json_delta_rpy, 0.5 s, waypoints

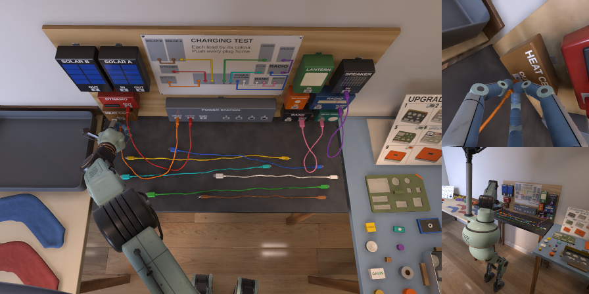R 612 443 839, 82 7 -56, 35 -84 41, 4, tips 0 -13 146, 3 2 143, -11 7 146. Base. Camera 172 38 1877, 35 3 -94, 9 -100 1

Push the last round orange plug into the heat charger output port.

{"arm": {"position": {"x": 8.4, "y": 0.1, "z": -1.5}, "grip": 0.00, "thumb": {"thumb_x": 0.0, "thumb_y": 10.0, "thumb_z": -5.0}, "index": {"index_x": -4.1, "index_y": -2.5, "index_z": -2.5}, "middle": {"middle_x": 9.8, "middle_y": -11.2, "middle_z": -7.2}}}
